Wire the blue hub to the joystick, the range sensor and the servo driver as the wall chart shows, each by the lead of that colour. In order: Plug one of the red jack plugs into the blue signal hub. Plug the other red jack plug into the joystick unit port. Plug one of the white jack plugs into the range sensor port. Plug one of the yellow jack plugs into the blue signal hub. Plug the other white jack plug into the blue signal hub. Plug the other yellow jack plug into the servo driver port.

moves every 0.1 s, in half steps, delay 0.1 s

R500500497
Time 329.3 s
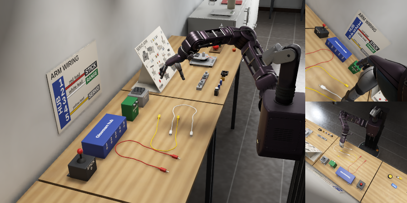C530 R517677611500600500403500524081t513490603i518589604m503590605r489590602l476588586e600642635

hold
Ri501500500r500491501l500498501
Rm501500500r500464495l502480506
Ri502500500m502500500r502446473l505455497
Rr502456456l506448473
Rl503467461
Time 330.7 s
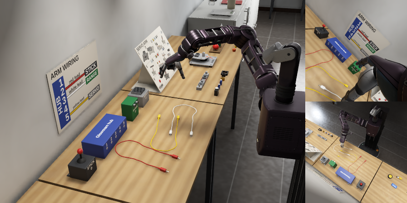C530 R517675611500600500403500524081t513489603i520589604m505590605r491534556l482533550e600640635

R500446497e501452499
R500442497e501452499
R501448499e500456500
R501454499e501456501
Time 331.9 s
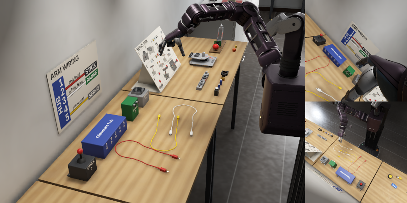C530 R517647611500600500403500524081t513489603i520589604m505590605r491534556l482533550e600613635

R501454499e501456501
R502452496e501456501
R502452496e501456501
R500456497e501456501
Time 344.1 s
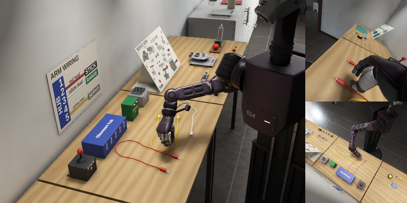C530 R512731562517598488446499416013t513528603i519554604m505554603r491534555l482533549e579675591

hold
hold
R513522488501500499500t500496501
R524546482
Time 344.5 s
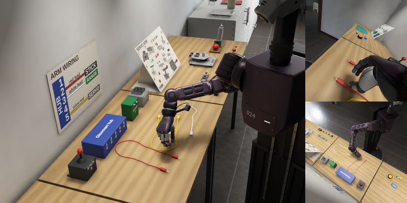C530 R512731562517598488446499416023t512522604i520557605m505557605r491534555l482533550e579675591

R526564481501502499500
R516564488
R507552493
R503534497
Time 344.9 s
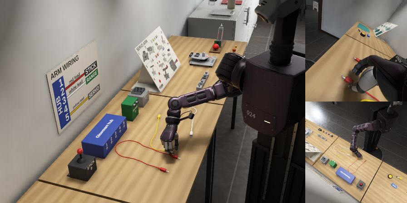C530 R516740560518598489445500416025t512520605i520558605m505558605r491534556l482533550e581679587

R500518497
R499510499
hold
hold
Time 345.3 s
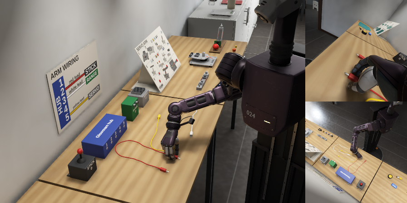C530 R516747559518598489445500416025t512520605i520558605m505558605r491534556l482533550e580681586

hold
Rt500507500i500495500m500495500
hold
Ri500495500
R501502499t500505500i500495500m500495500
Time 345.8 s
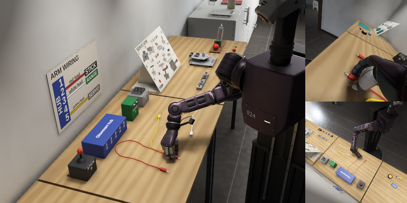C530 R516747559518598489445500416017t512525605i520554605m505555605r491534556l482533550e580681586

Rt500505500i500495500
Rt500505500i500495500m500496500
Rt500504499i499498500m500499500
Rt501510496i499496498m500497498r500500498l500500499
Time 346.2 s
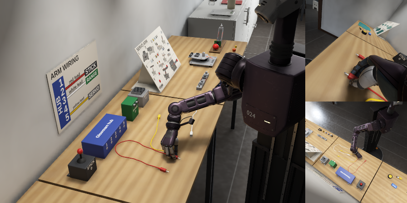C530 R516747559518598489445500416010t512528605i521550606m506551605r491534556l482533550e580681586

Rt502515494i498494497m499495497l500500498
Rt502515494i498493497m499494497r500500497l501500498
R500494497i498492497m499493498l501500498
R500484497r500500498l501501498
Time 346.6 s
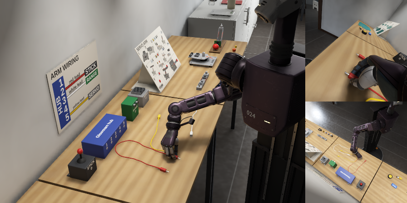C530 R516747559518598489445500416008t513530604i520551605m505551604r491534553l482533548e580681586

R500464497t501512496i499492498m500494498r500500498
R500446497t501510497i500494498m500496498r500500498l500500498
R500446497r500500498l500500498
R500470497i499494498r500500498
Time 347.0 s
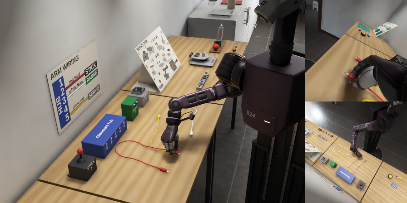C530 R516740559518598489445501416009t512529604i520550605m505551605r492534551l482534546e582678588

R499490499500500500500r500500498l500500498
hold
hold
R500500497r500501499l500501499
R497496497500502500500
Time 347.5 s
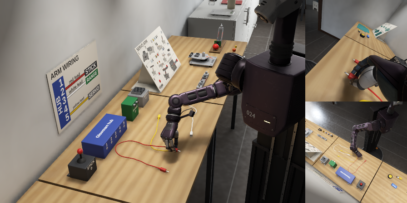C530 R516737559518598489445501416009t512529604i520551605m505551605r492534549l482534544e582677589

R484482501500518500500
R470466506500538500500e514504492
R457458510500560500500r500501499
R450458512501572501500
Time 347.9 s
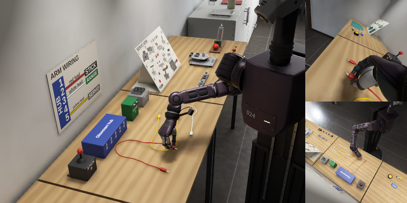C530 R512733560516598486432500426009t512529604i520551605m505551605r492534548l482535543e583677589

R447464511501580501500
R447472511500582500500t501512496i499493498m500495498r500501499
R450482509502582496500t501513496m500494498e500548456
R452488507502582493500t501515495i499492497e484558449
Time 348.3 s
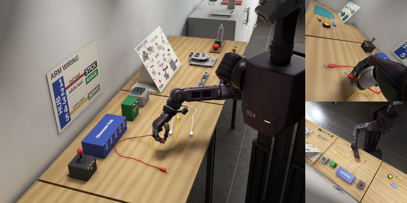C530 R502727563507598480404501471009t512529604i520550605m505551605r492536547l482535543e587680584

R455492507502582487500m500493497e469558447
R457496507500580486500e455538471
R457500507498580483500e445518494
R457506507495580483500e437504513
